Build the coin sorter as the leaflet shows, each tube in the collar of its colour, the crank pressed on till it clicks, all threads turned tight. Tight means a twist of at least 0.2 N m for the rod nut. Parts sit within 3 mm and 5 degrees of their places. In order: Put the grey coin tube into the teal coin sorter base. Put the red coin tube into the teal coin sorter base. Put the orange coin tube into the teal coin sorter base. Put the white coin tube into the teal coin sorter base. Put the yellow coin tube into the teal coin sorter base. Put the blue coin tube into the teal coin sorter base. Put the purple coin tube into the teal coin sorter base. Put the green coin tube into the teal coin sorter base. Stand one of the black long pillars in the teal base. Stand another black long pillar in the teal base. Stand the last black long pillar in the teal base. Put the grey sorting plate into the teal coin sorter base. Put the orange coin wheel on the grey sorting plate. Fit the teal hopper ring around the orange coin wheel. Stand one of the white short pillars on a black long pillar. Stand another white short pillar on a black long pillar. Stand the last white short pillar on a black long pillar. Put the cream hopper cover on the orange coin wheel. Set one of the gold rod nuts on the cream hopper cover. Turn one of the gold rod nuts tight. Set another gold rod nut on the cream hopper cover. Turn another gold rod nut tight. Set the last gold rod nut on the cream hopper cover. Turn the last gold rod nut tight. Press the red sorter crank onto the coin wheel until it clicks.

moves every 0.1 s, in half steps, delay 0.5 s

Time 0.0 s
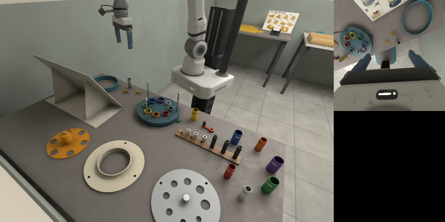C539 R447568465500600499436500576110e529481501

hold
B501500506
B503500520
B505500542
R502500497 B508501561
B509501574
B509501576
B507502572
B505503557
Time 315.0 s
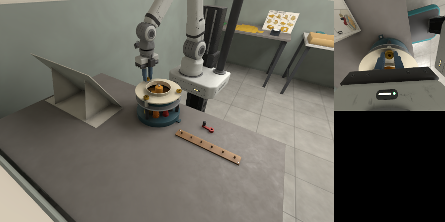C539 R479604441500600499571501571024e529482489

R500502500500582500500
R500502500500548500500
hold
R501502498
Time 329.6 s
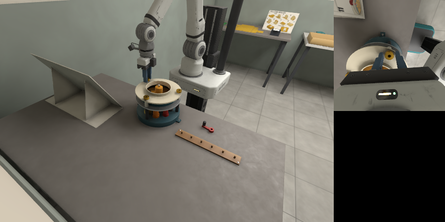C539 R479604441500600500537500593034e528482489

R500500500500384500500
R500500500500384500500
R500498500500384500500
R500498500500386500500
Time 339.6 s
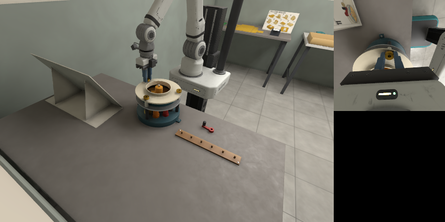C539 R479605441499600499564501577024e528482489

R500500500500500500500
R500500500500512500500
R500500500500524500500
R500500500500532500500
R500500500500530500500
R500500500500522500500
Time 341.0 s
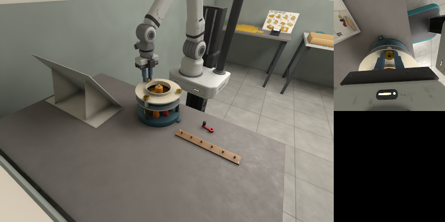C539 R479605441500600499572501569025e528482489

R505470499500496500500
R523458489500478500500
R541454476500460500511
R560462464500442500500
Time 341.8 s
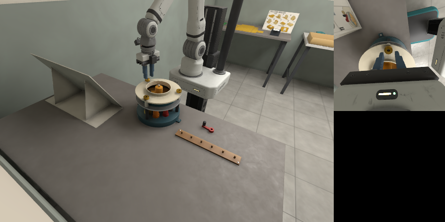C539 R482598439499600499565501576031e532481491

R578506454499422497500
R578508454501424498500
R576508453501424498500
R576510453499422497500
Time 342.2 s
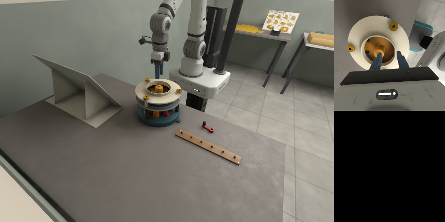C539 R497593430499600500521500598042e538480495

R578510454498422499500
R578510454500422500500
R579508452501424498500
R577508451499424497500
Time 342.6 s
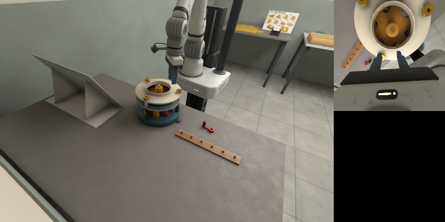C539 R511594422500600500472500596042e540480492

R576510453499422497500
R578514454500422500500
R579520452500424500500
R579534452499424497500
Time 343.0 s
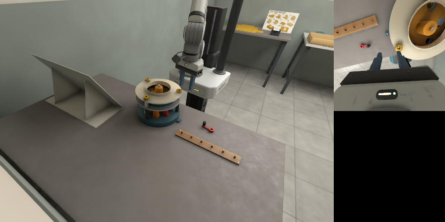C539 R529596411499600500421499561042e542481486

R575546454499426497500
R564566460500434500500
R553582467500448500500
R530592481499470497500
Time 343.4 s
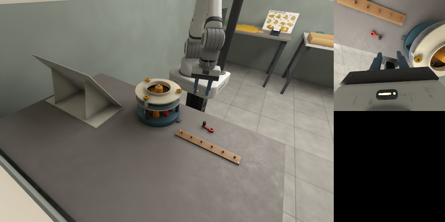C539 R546598401499600500400499509042e545483477

R510592492499488497500
R500580500
R500566500
R500546500
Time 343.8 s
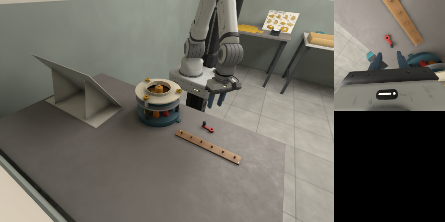C539 R561610393499600500409499460042e551488464

R499530502
R499514502
hold
hold
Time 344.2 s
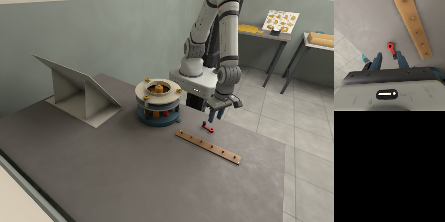C539 R563626391500600501413500451042e554496450

hold
hold
hold
hold
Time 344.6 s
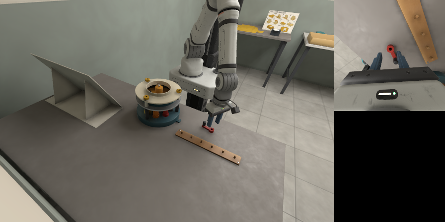C539 R563633391500600500413500451042e555499446

R499500497500502500500
R499504495500504500500
R500506493500504500500
R499508495499504502500
R499508495
R499510497500502500500
R500510500
R499510502
R500510500
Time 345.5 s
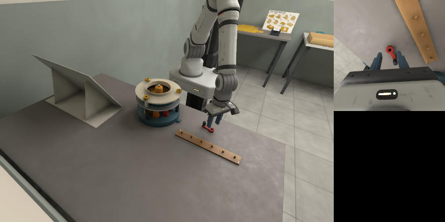C539 R563634390500600500412500453042e555500445

R500510500
R500510500
R500510500
R500510500
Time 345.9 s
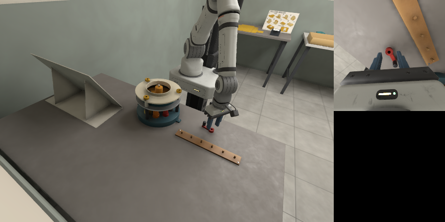C539 R563636389500600500411500455042e555501443

R500510500
R500510500
R500510500
R500510500500500500492
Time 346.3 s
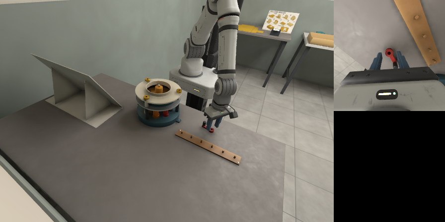C539 R563638389500600500411500455042e555502442

R500510500
R500508500
hold
hold
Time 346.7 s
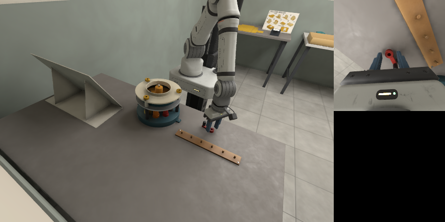C539 R563640389500600500411500455042e555504440

R500500500500500500466
hold
hold
hold
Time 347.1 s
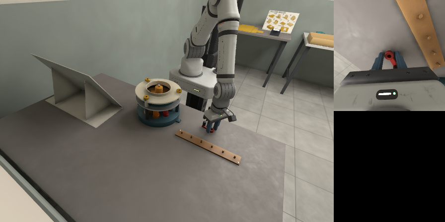C539 R563643389500600500411500455034e555505439

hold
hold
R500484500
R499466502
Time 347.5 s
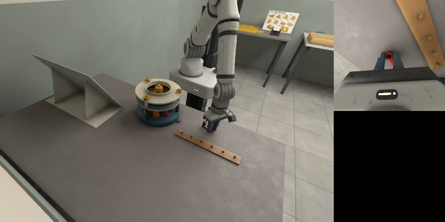C539 R563643389500600500411500455024e555505439

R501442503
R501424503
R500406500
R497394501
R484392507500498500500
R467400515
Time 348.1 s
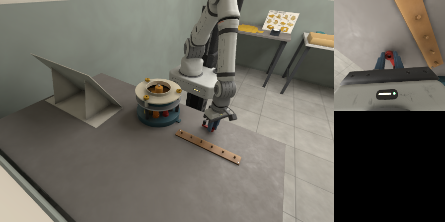C539 R563639389500600500411500455023e555503441

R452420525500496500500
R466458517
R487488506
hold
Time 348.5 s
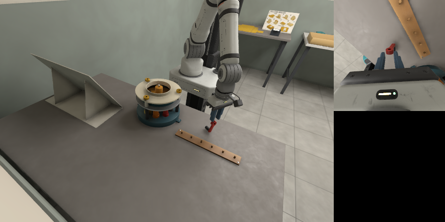C539 R563621389500600500411500455022e553494453

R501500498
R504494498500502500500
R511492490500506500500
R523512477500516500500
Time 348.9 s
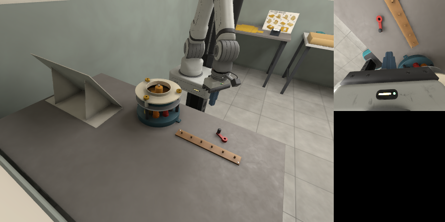C539 R555604393500600499412500453000e549487466

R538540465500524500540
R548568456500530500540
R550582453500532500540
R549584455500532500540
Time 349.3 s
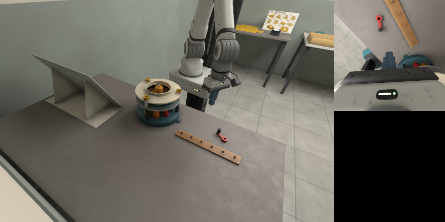C539 R556604393500600500412500453000e549487466

R548578456500530500534
R542564462500526500500
R535548470498522499500
R521534480498514499500
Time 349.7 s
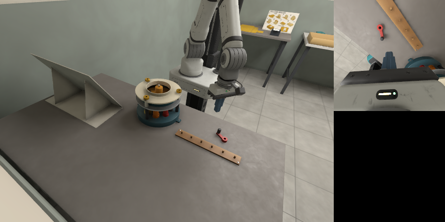C539 R563611386500600500406500467000e552492457

R510524492498506499500
R503514499
R500504500
R500500500500500500500
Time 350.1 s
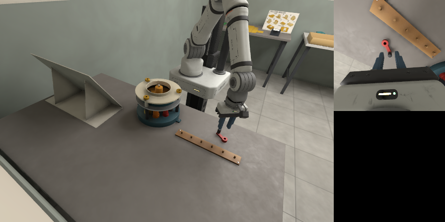C539 R571626378499600501401500486031e559503442

hold
hold
hold
hold
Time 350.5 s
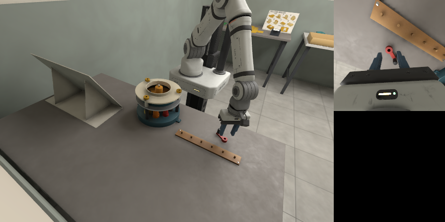C539 R575633375500600500400500495043e561507438

R500502500500498500500
R501506498500492500500
R503510499500488500500
R502510501500490500500
R499510502
R500510500
R500512500
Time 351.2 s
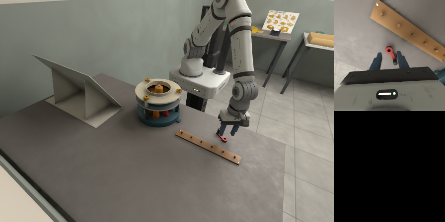C539 R575633375500600500400500495043e561507438

R500512500
R500510500
R500510500
R500510500
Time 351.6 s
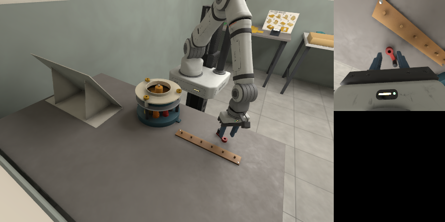C539 R576636375500600500401500488043e561508437

R500512500
R500512500
R500510500
R500510500500500500491
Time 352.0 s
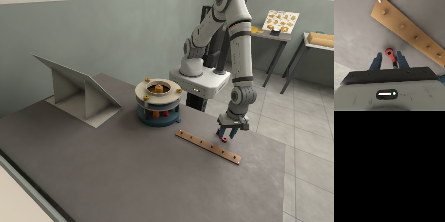C539 R576638375500600500401500488043e561509435

R500510500
R500508500
R500504500
hold
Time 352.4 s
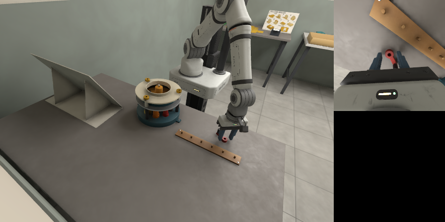C539 R576641375500600500401500488043e562511434

R500500500500500500467
hold
hold
hold
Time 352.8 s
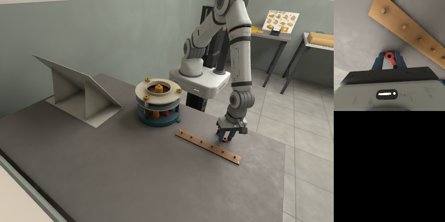C539 R576643375500600500401500488034e562512433

hold
hold
R500484500
R500466500
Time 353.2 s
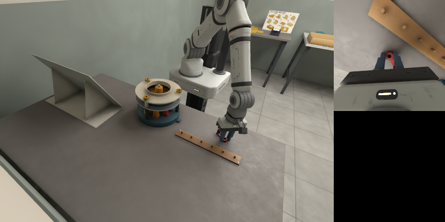C539 R576643375500600500401500488023e562512433

R498442503
R491424506500498500500
R475412515500494500500
R456410527500490500500
R437418539500488500500
R426426544502486501500
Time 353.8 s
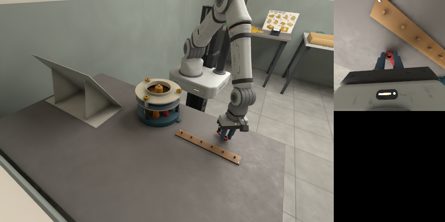C539 R576638375500600500401500488023e562510434

R420436547502486501500
R416442549502484501500
R413446550500482500500
R412448552500482500500
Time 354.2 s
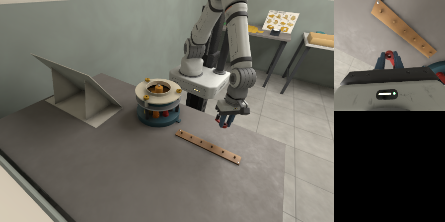C539 R569620378500600499401500483023e557500445

R413450550502484501500
R413450550501484503500
R413448550501482503500
R412448552502482501500
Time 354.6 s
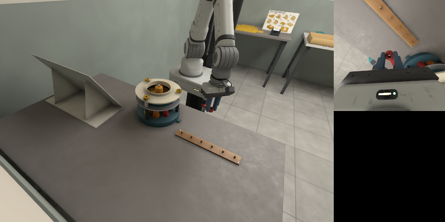C539 R552607388500600500404500472023e549490460

R412450552502482501500
R410454551500482500500
R408464554500482500500
R406478555502482501500
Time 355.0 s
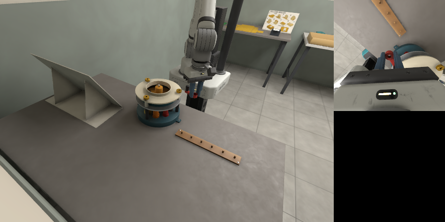C539 R536597397500600499407500462023e543484474

R410504551501482503500
R422526544501484503500
R446544530502490501500
R469552516502494501500
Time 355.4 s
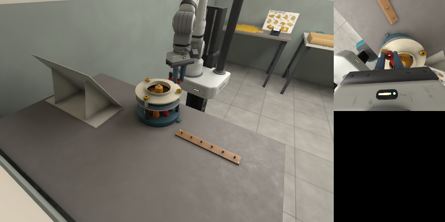C539 R515586410501600499414500449023e540481486

R487546506
R496530502
R500514500
hold
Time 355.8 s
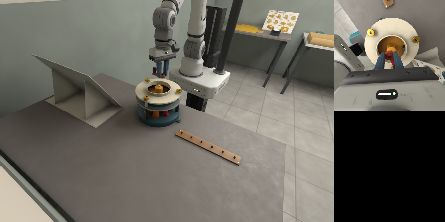C539 R499586419500600499420499440023e538481491

hold
R500500500
hold
hold
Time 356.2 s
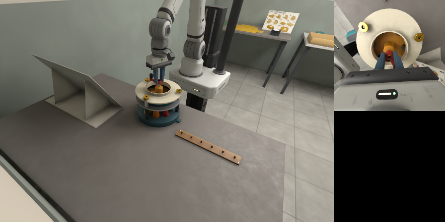C539 R495596421500600500422499438023e534482486

hold
R500502500
R500506500
R503510499
R503510499
R500510500
R500510500
R500510500
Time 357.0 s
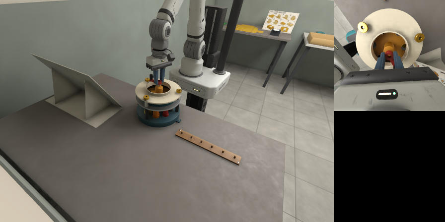C539 R495596421499600500422499438023e534482486

R500510500
R500508500
R500508500
R500508500
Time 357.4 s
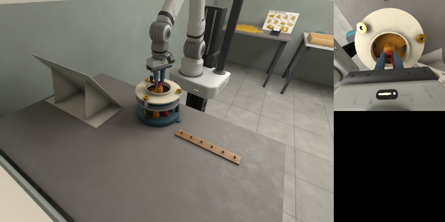C539 R495599421499600500422499438023e533482485

hold
R500500500
hold
hold
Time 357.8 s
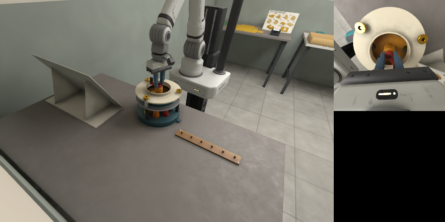C539 R495601421499600500422499438023e533482483

hold
hold
hold
hold
R500506500
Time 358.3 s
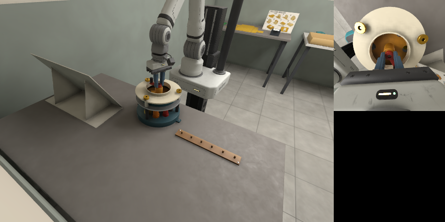C539 R495601421499600500422499438023e532483483

R500514500
R500520500
R500524500
R501524498
R501522498
R501516498
R501508498
R501500498
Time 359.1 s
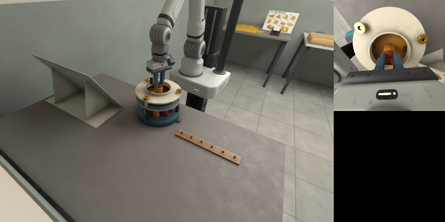C539 R495601421499600499422499438023e532482483

R501494498
hold
hold
hold
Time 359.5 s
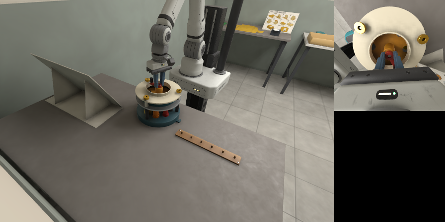C539 R495601421499600499422499438023e532483483

R500500500
R500504500498500499510
R502504501498500499507
hold
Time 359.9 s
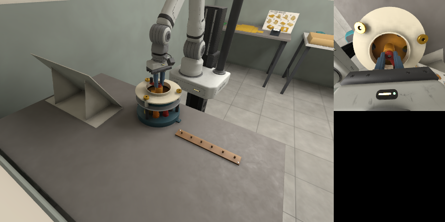C539 R495600421499600500422499438023e533483483

hold
R500498500
R500486500
R500468500500500500540
R502446504500500500540
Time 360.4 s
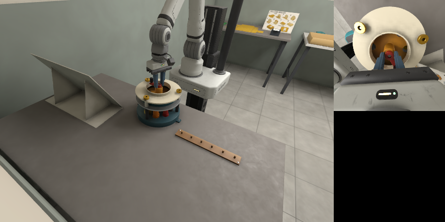C539 R495601421499600499422499438027e532482483

R505428508500500500540
R508414517500500500540
R515406525500500500540
R522410537500502500540
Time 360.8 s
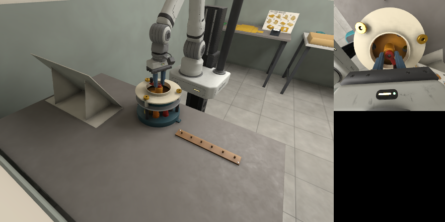C539 R495599421500600499422499438030e533482484

R527424544501502498540
R527444544503500499539
R524462541
R519476530
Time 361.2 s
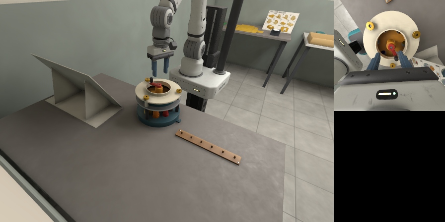C539 R497583423500600499422499438057e538480493

R513486522
hold
R501500503
R500500500
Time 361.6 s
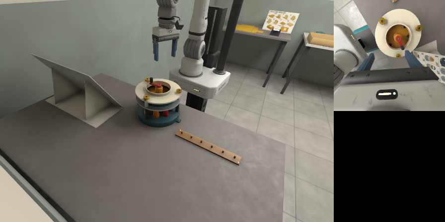C539 R501569431500600499422499438089e547479507

hold
hold
hold
hold
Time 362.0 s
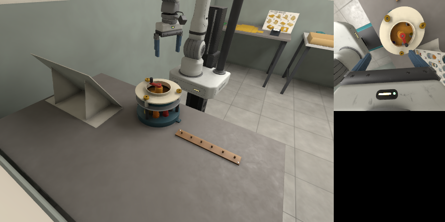C539 R504566436500600500422499438110e550480513

hold
hold
hold
hold
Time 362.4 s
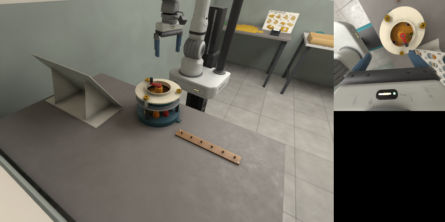C539 R504566436500600500422500438110e550480513

hold
hold
hold
hold
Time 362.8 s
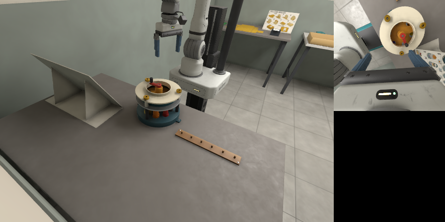C539 R504566436500600500422500438110e550480513

done
